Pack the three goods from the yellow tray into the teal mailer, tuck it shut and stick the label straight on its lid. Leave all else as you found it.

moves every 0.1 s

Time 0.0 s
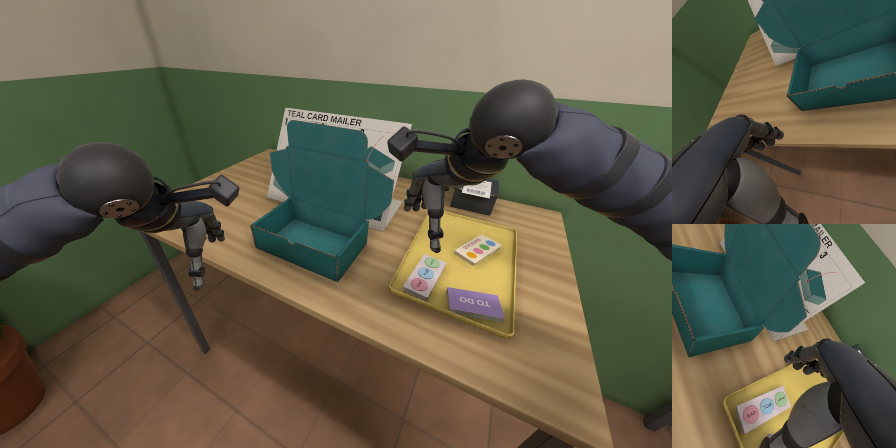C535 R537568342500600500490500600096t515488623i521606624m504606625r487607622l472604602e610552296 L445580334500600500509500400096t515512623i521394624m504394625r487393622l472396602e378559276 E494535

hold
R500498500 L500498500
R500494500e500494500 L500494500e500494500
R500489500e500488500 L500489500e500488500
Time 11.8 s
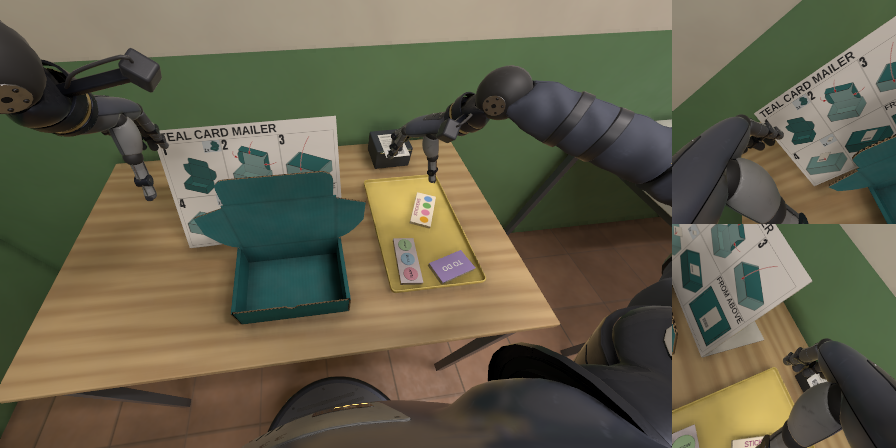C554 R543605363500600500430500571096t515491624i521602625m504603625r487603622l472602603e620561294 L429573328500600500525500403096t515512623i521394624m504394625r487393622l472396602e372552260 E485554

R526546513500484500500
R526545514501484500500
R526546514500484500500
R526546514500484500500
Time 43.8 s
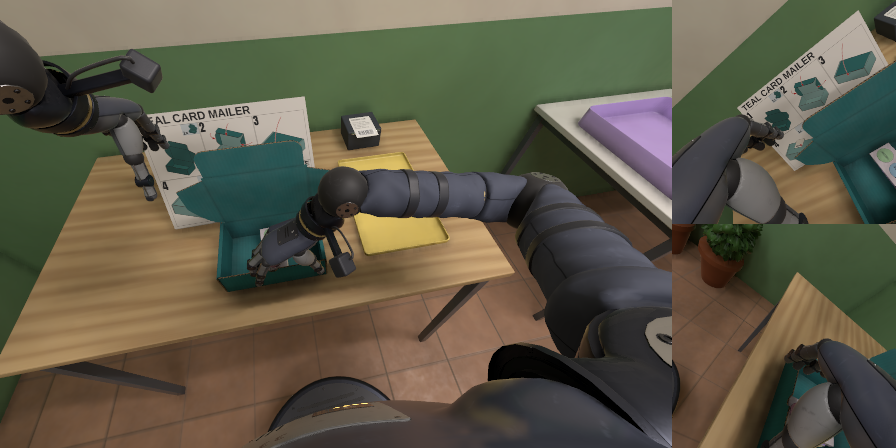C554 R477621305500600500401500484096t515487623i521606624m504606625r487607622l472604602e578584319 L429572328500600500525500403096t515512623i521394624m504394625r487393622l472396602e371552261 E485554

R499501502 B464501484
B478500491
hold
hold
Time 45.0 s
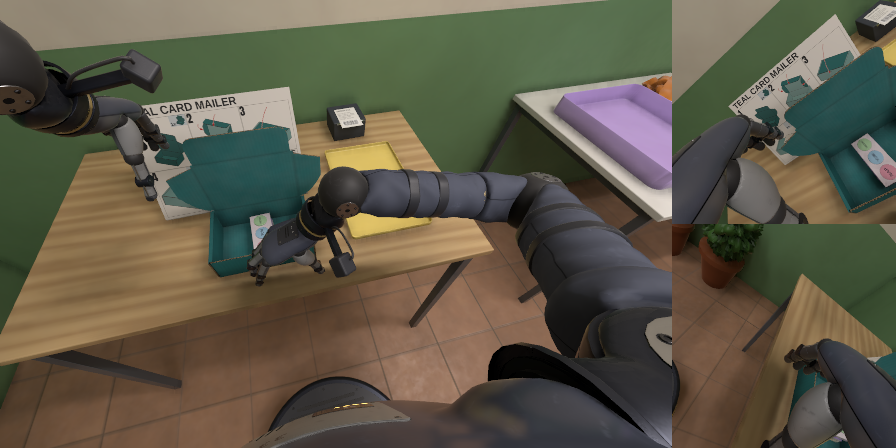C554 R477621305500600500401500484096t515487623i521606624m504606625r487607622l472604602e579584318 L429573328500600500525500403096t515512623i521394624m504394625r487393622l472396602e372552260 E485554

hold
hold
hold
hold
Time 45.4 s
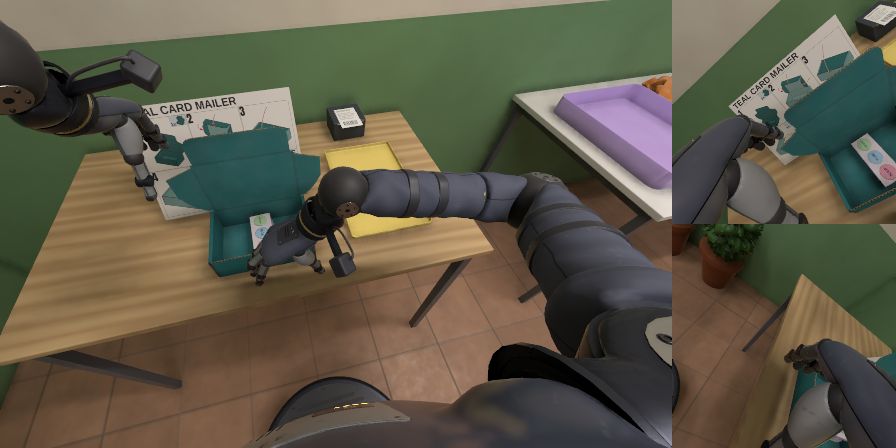C554 R477621305500600500401500484096t515487623i521606624m504606625r487607622l472604602e579584318 L429573328500600500525500403096t515512623i521394624m504394625r487393622l472396602e372552260 E485554

hold
hold
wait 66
R496494507504508507500 L492499504502498495500t500496501i500504501m500504500r500504500l500503502
R492488515509515513500 L484500508504496491500t500489501i500512501m500512500r500512500l500509505
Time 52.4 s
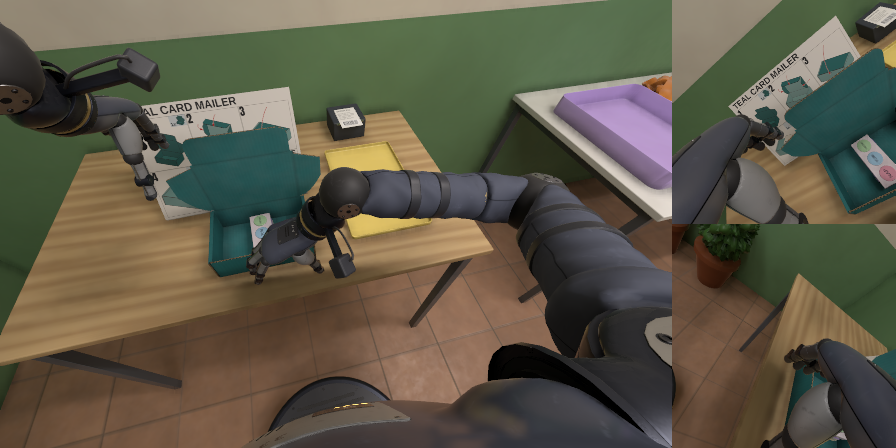C554 R476620306496600502401496488096t515487623i521606624m504606625r487607622l472604602e580584317 L427573328503600501526500403096t515511623i521396625m504395625r488394622l472396603e371552258 E485554

R490486517511517515500 L480501508505495489500t500489501i500513501m500512500r500512500
R489486516511518516500 L480503508505496489500t500487500i500511500m500512500r500512500l501509504
R490486517511518516500 L480509509505496489500t500488500i500511500m500512500r500512500l501510503
R490487517511517516500 L481514510505495489500t500488500i500511500m500512500r500512500l500510502
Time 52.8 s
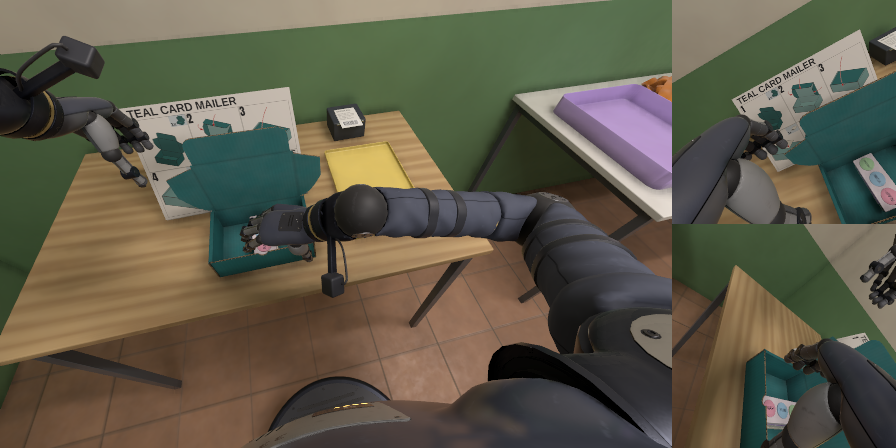C554 R471613314476595522404473512096t515487623i521606624m504606625r487607622l472604602e583591312 L420574333519598509533502405068t515495624i521412626m504411625r488411622l473409608e367557249 E485554

R489488517511517516500 L481518510505495489500t500487500i500511500m500512500r500512500l500512501
R489487517511518516500 L481521509505496489500t500489500i500511500m500512500r500512500l500512500
R489487516511518516500 L481523508505496490500t500490500i500512500m500512500r500512500l500511500
R488488516511518515500 L482523508505495490500t500491500i500506500m500507500r500505500l500509500
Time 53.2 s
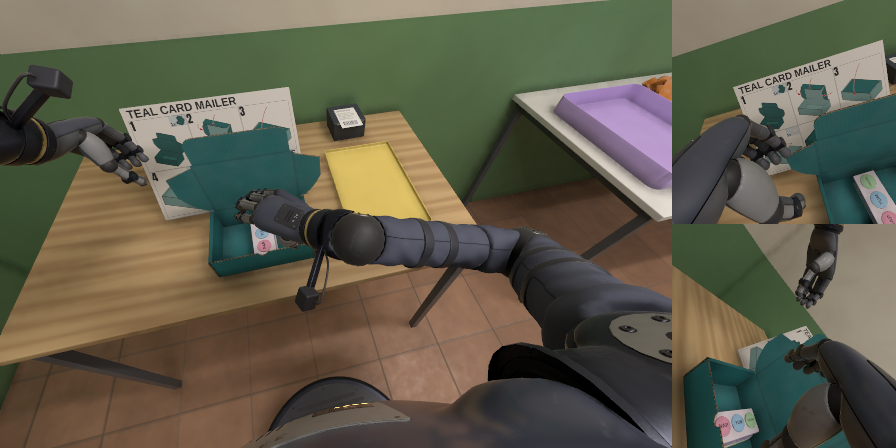C554 R466607323463582544420448530096t515487623i521606624m504606625r487607622l472604602e580605304 L412583337534593517539503408039t515481625i521427626m504427625r488427622l473425609e364562239 E485554

R488488517511518515500 L483524508505495490500t500498500i500506500m500505500r500505500l500504500
R488488518511518516500 L484525508505496491500t500497500m500503500l500503500
R488488518511518516500 L484525508505496491500m500501500r500503500
R487489517511518515500e467525473 L484525507504496491500t500491498i500505499m500502499
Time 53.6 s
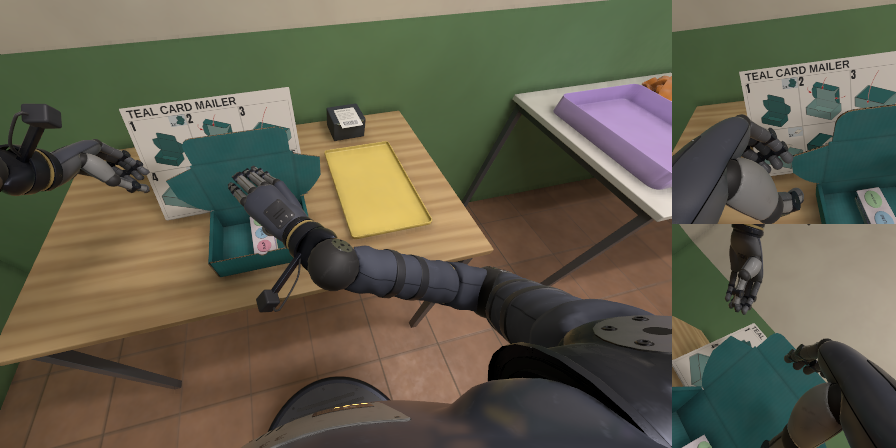C554 R461601331461564566445426539096t515487623i521606624m504606625r487607622l472604602e568619292 L405594341545585526546503411029t515476625i521433626m504432625r488431622l472430609e363566232 E485554

R487489517511518515500e464521475 L484525507504496491500t500498500i500501500m500501500
R487489517511518516500e462517477 L484525508504496491500i500499500
R486489519511518516500e460511482 L484525508504496490500
R485489522511518515500e459504490 L484525508505496491500
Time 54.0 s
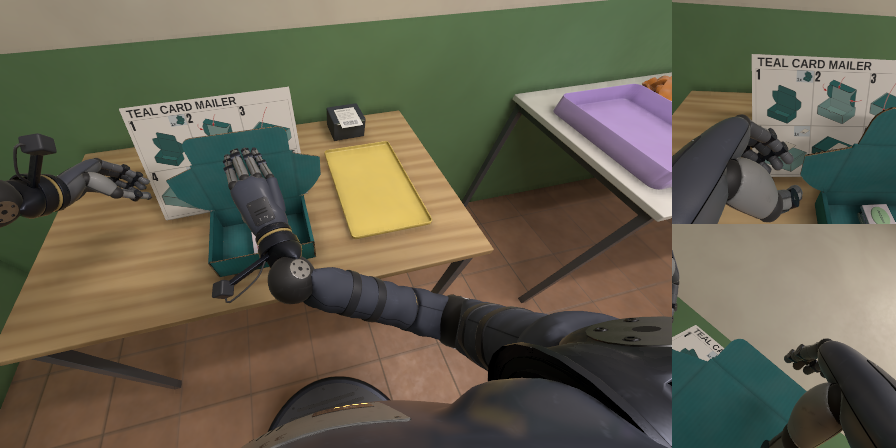C554 R455595340468543584475410537096t515487623i521606624m504606625r487607622l472604602e552626283 L398604345556576534551501414026t515474624i521433626m504433625r488432622l472430609e364570229 E485554

R485492530511514512500 L484526507505496491500
R485496538510510509500 L486524507504496491500
R488501543507505506500 L491515505502497495500e501503501
R490505541504501503500
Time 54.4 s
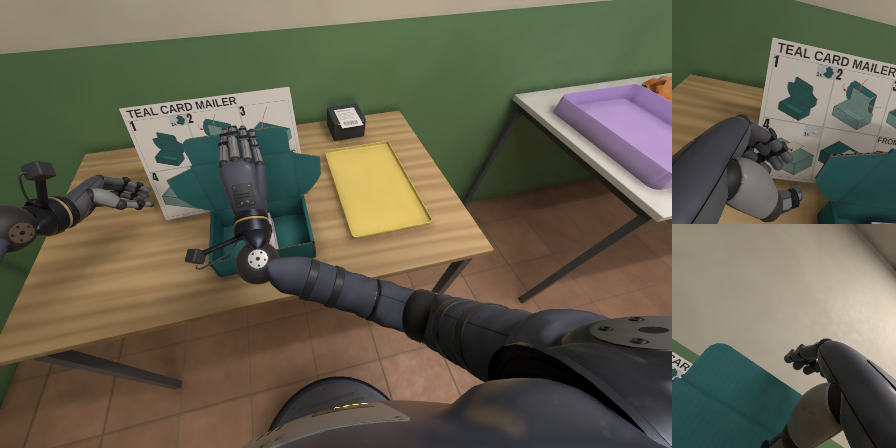C554 R449593356477527594493404526096t515487623i521606624m504606625r487607622l472604602e539623286 L393614348562567541555500417026t515474625i521433626m504433625r488432622l472430609e365573229 E485554

R495509530503500501500
R497512515502500500500
R500512497503500500500
R503510484504500501500
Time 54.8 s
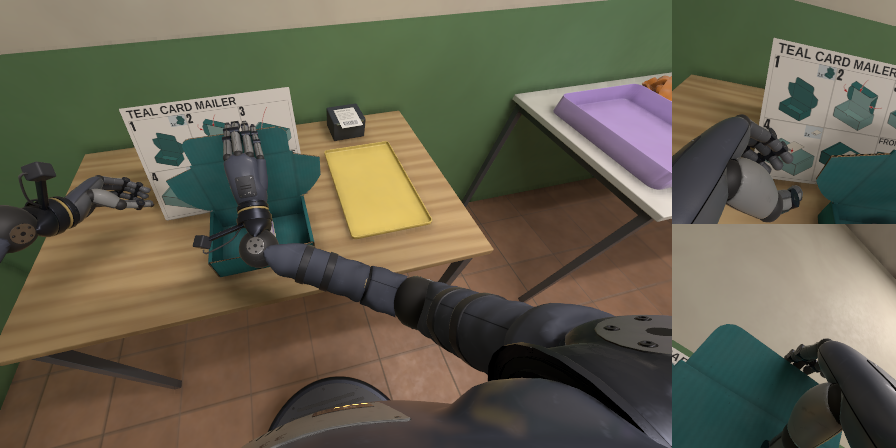C554 R447597363477523595495403522096t515487623i521606624m504606625r487607622l472604602e537620290 L393614348562567541556500417026t515474625i521433626m504433625r488432622l472430609e364573229 E485554

R506511479504500501500
R506514479503500501500
R505518482i500497501
R504522485497500499500i499494502m500496501
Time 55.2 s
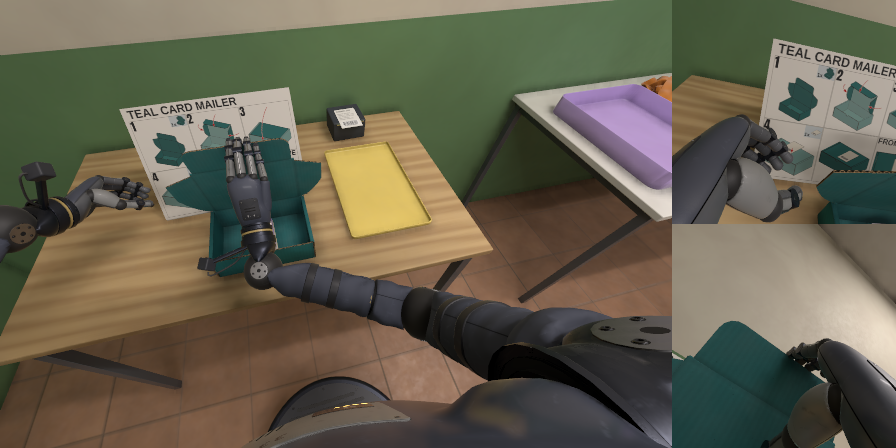C554 R449601355477516596497401516096t515487623i522612621m504611624r487612620l472604602e540623286 L393613348562567541555500417026t515474625i521433626m504433625r488432622l472430609e364573229 E485554

R504527487493500498500i499491504m500493502r500494502
R504533489489500497500i499487505m500490502r500490503
R503538494484500495500i500482507m500486503r500487505e506508485
R502536497481500495500i500482507m500487503r500486504
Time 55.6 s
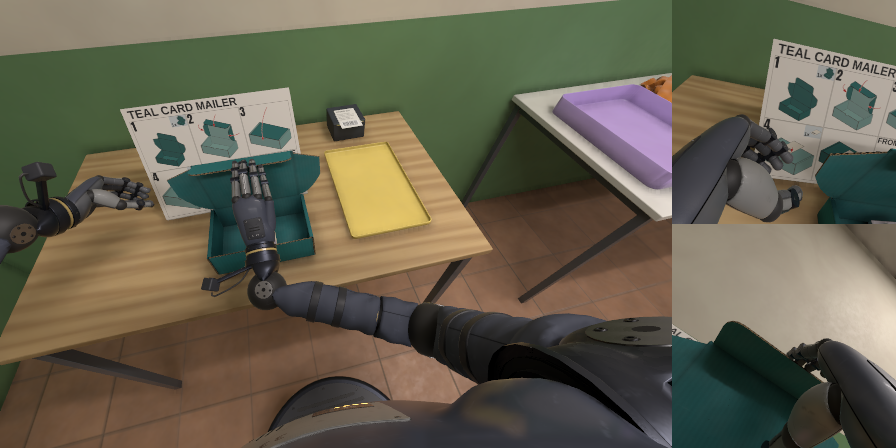C554 R451611348477529593493404528096t515487623i521608623m504608625r487608621l472604602e543627280 L393614348562567541555500417026t515474625i521433626m504433625r488432622l472430609e364573230 E485554

R501528497480500495500i500488504m500492502r500492502
R501524497480500495500r500499500
R501514499487500497500i500495501r500505499
Ri500497500m500498500
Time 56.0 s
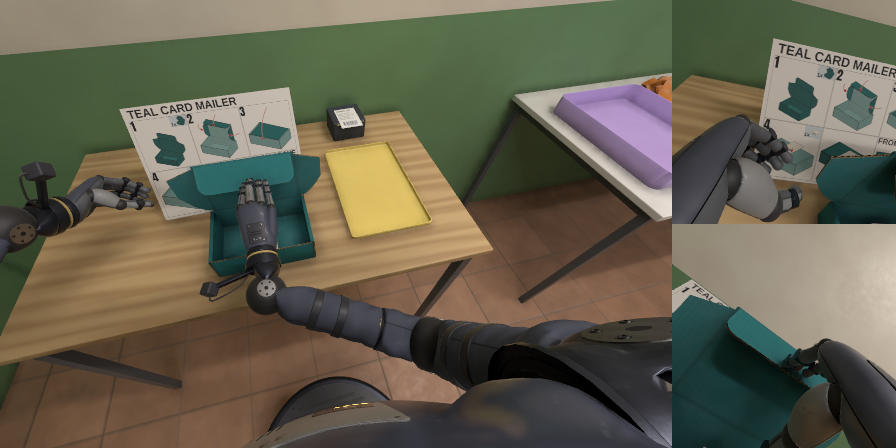C554 R451621347479551583488414550096t515488623i521599626m504603626r487603622l472604602e542629275 L393613348562567541555500417026t515474625i521433626m504433625r488432622l472430609e364573229 E485554

Ri500500499
R500503501i500503499m500499499
Ri500505498m500500499r500501500
Ri500507498m500501500
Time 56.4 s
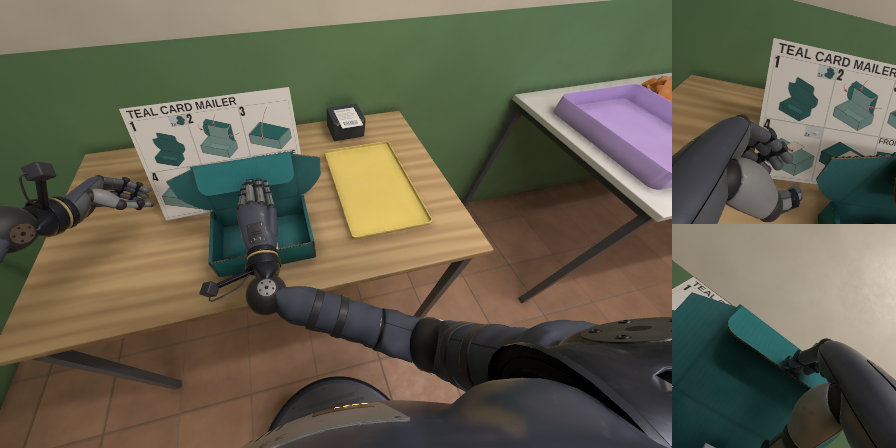C554 R451622346480552583488415551096t515487623i521598626m504603625r487606622l472604602e543629274 L393614348562567541555500417026t515474625i521433626m504433625r488432622l472430609e364573229 E485554

Ri500507498m500502500
Ri500506498
Ri500504498
Rm500499500
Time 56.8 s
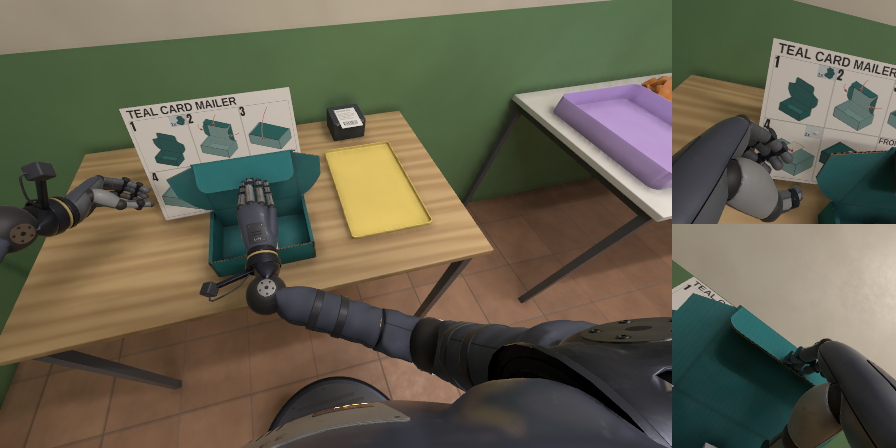C554 R451622346480552583488415551096t515487623i521605624m504607625r487607622l472604602e543629274 L393614348562567541555500417026t515474625i521433626m504433625r488432622l472430609e364573229 E485554

Rm500498501
hold
Ri500503499
Ri501504499
hold
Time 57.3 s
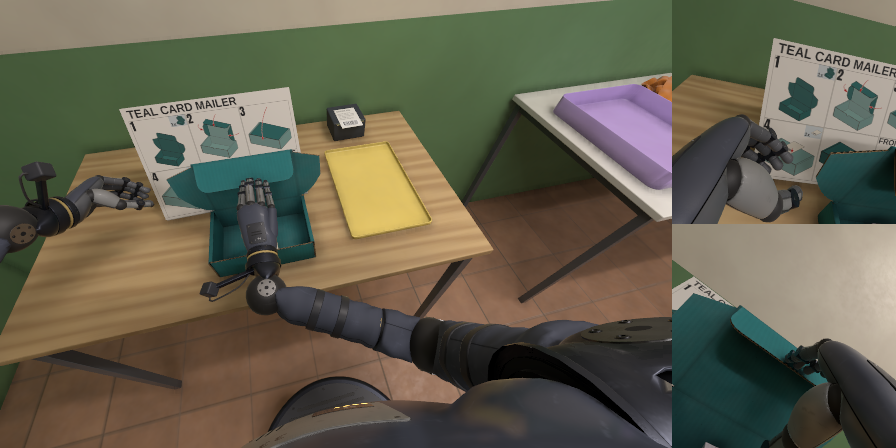C554 R451622346480552583487415551096t515487623i521607624m504608625r487607622l472604602e543629274 L393614348562567541555500417026t515474625i521433626m504433625r488432622l472430609e364573229 E485554

Ri501500500m500497500
R500494500500500500500t500513502i500491502m500490500r500492500l500495503
R501479499503500501500t500518502i499482502m500486500r500488500l500491505
R501467497504500501500i499484501m500487500r500489500l500491504
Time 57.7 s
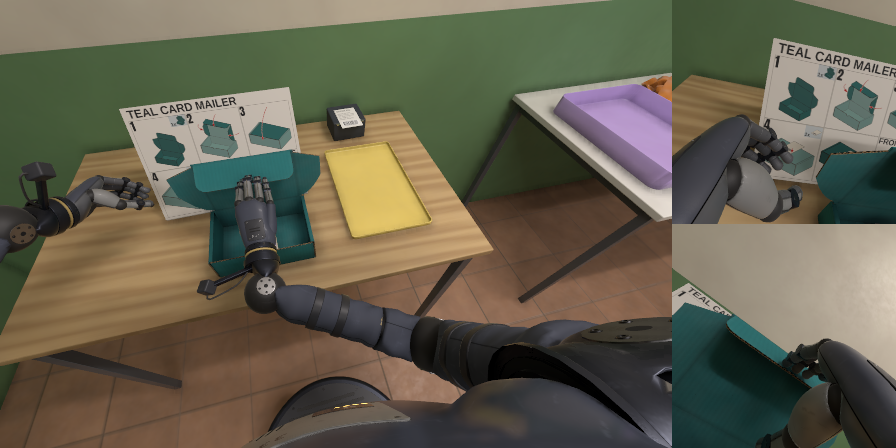C554 R452616346479550584488413548080t515501625i521595625m504597625r487597622l472597606e543629274 L393614348562567541555500417026t515474625i521433626m504433625r488432622l472430609e364573229 E485554

R502463495504501501500t500511500i500495500m500487500r500489500l501490504e497498505
R503465489t500511500i500506500m500488500r500489500l501492503e497499502
R505471478t500511500m500488500r500489500l500487502
R511480474498499502500t500511500m500488500r500489500l500487501
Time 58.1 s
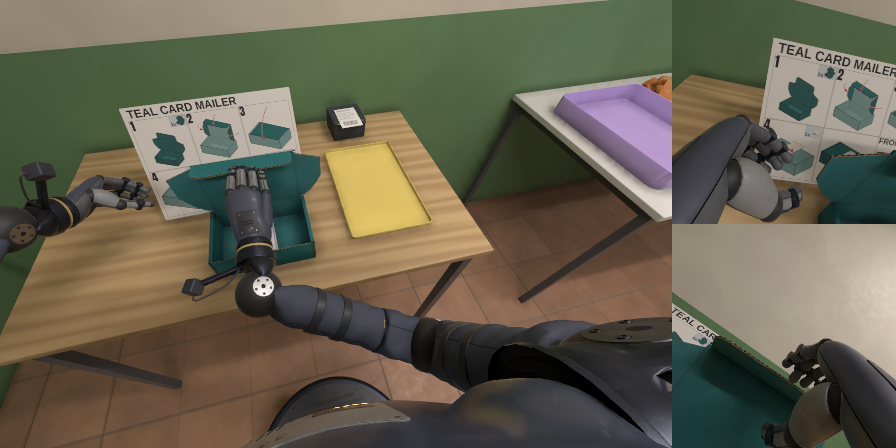C554 R453602339479548585489412547061t515514625i521599625m504582625r487584622l473583610e541629274 L393614348562567541555500417026t515474625i521433626m504433625r488432622l472430609e364573229 E485554

R521490482493499506500t500509500m500488500r500488500l500490499
R528500497487498508500t500509500m500488500r500488500l500491499
R530505514484498510500t500499499i500498500m500501500r500503500l500506500e521502499 L501500500
R529506525483498511500t501503499i500493501m500501500r500505500l500506500e523498511
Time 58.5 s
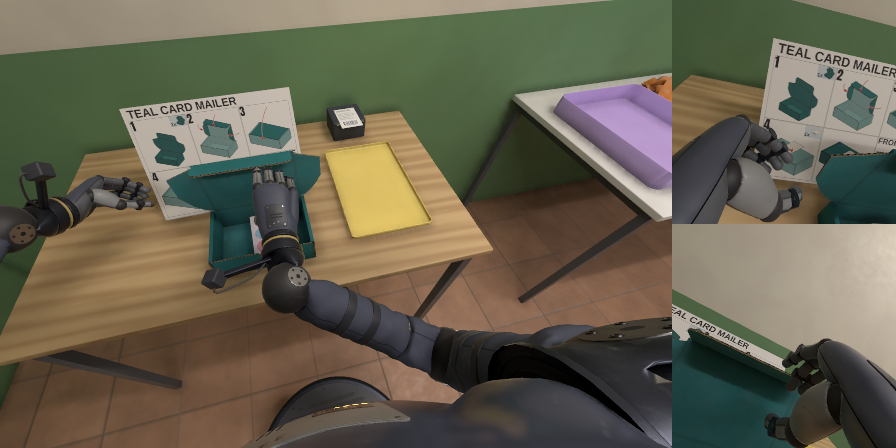C554 R465602340470560574499422563049t515521624i521597625m504573625r487576622l472579610e548631270 L393614348562567541555500417026t515474625i521433626m504433625r488432622l472430609e364573229 E485554

R529507528482498512500t500503500i500494500m500496500r500494500l500496500e529493523
R529507527482498512500t500502500i500489500m500495500r500494500l500490500e532489526
R529507527482497511500t500502500i500490499m500495500r500494499l500495500e530490520
R529507527483497511500t500502500i500489500r500497499l500496500e527492513
